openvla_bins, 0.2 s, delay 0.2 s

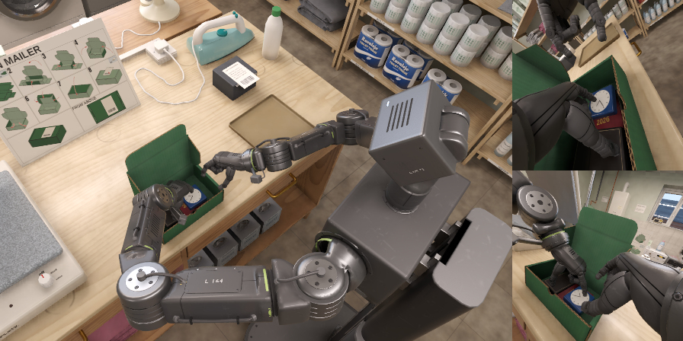R -121 25 1133, -54 66 52, -79 -61 -4, 30, tips 13 9 105, 13 67 106, 5 37 62, -8 33 56, -18 33 50. L -209 94 1183, -6 50 86, -42 77 -48, 57, tips 13 9 103, 13 -86 105, 5 -37 62, -8 -34 55, -18 -33 50. Base. Camera 1945, 9 -56 -83

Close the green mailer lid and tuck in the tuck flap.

116 98 116 138 120 141 34 128 132 126 129 118 126 128 128 127 127 128 127 128 128 128 128 128 128 128 128 128 134 128 128 128 128 128 128 128 128 128 128 128 128 128 128 128 128 128 128
